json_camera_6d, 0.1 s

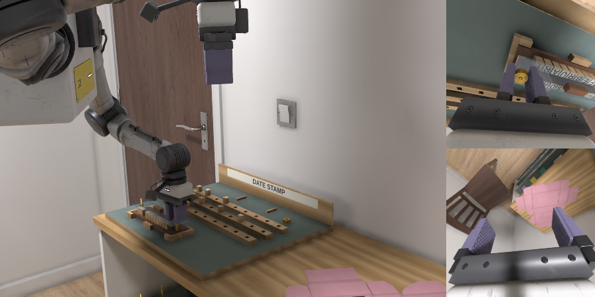R -8 -119 874, 4 96 26, -5 -26 96, 94. L -131 192 1597, 4 97 26, -71 -16 69, 20. Base. Camera 1513, -4 -96 -26
{"right": {"position": [-0.008, -0.119, 0.874], "rotation": [-0.998, 0.050, -0.040, -0.052, -0.259, 0.965], "gripper": 0.094}, "left": {"position": [-0.131, 0.192, 1.597], "rotation": [-0.705, 0.206, -0.679, -0.709, -0.156, 0.688], "gripper": 0.020}, "base": [0.000, 0.000, 0.000]}

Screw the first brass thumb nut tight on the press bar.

{"right": {"position": [-0.008, -0.119, 0.874], "rotation": [-0.998, 0.050, -0.039, -0.051, -0.258, 0.965], "gripper": 0.094}, "left": {"position": [-0.130, 0.192, 1.596], "rotation": [-0.780, 0.187, -0.597, -0.624, -0.179, 0.760], "gripper": 0.000}, "base": [0.000, 0.000, 0.000]}
